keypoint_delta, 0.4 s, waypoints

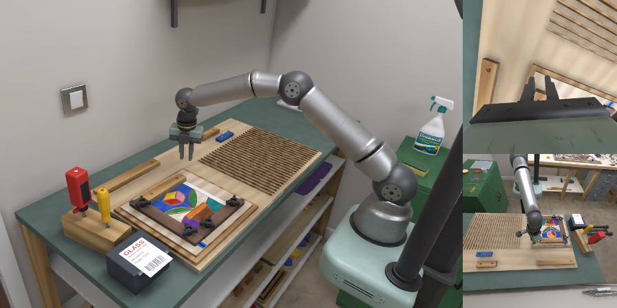R -108 665 1080, 1 100 3, 99 0 -13, 20. Base. Camera 762, 4 51 86, 100 -8 0

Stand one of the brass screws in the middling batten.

R561499628495500486491500525 B500500500
